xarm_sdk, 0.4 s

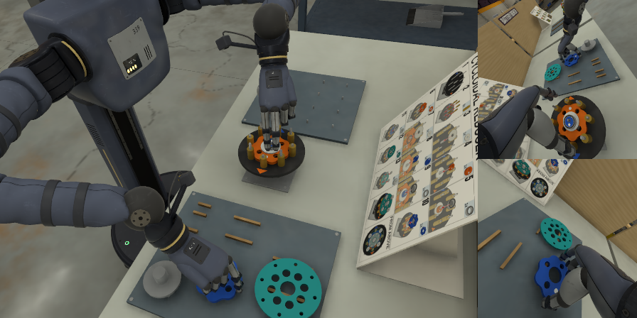R 569 -346 19, 0 0 -100, 100 7 0, 57, tips 15 -2 125, 15 95 126, 6 45 63, -10 42 56, -22 42 51. L 523 -28 137, 0 0 -100, -52 85 0, 96, tips 15 12 123, 23 -106 124, 6 -106 125, -10 -40 66, -22 -39 60. Base. Camera 830 -571 707, -41 55 -73, 85 51 -9
right.set_servo_cartesian([569.3, -346.3, 19.0, 180.0, 0.1, 93.7])
right.set_gripper_position(503)
right.move_thumb(15.4, -2.0, 124.5)
right.move_index(14.7, 94.8, 125.8)
right.move_middle(6.4, 44.7, 62.7)
right.move_ring(-10.4, 42.1, 55.8)
right.move_little(-22.0, 41.7, 50.5)
left.set_servo_cartesian([522.7, -28.4, 136.5, 179.9, -0.1, -148.6])
left.set_gripper_position(850)
left.move_thumb(15.5, 11.7, 122.9)
left.move_index(23.3, -105.8, 123.9)
left.move_middle(6.1, -106.4, 125.1)
left.move_ring(-10.2, -40.0, 66.2)
left.move_little(-21.5, -38.8, 59.6)
base.move(0.0, 0.0, 0.0)

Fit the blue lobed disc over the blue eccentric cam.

right.set_servo_cartesian([568.6, -341.1, 58.2, 180.0, 0.0, 88.3])
right.set_gripper_position(366)
right.move_thumb(15.4, 8.0, 125.8)
right.move_index(15.1, 84.6, 127.0)
right.move_ring(-10.7, 42.4, 55.7)
right.move_little(-21.3, 40.9, 51.0)
left.set_servo_cartesian([502.6, 20.5, 130.3, 179.8, -0.1, -148.1])
left.set_gripper_position(593)
left.move_thumb(14.6, -8.8, 124.3)
left.move_index(23.2, -85.2, 125.3)
left.move_middle(6.1, -90.9, 125.1)
left.move_ring(-10.2, -39.9, 66.2)
left.move_little(-20.9, -38.9, 59.0)
base.move(0.1, 0.0, 0.0)
